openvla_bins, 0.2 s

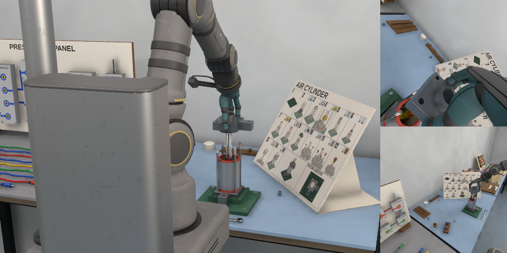R 104 -10 1460, 3 96 27, 35 -27 90, 60, tips 12 3 105, 17 75 106, 3 76 105. Base. Camera 1414, -2 -96 -27

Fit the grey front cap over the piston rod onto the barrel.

129 141 132 128 128 128 143 128 128 128 128 128 128 128 128 128 128 128 128
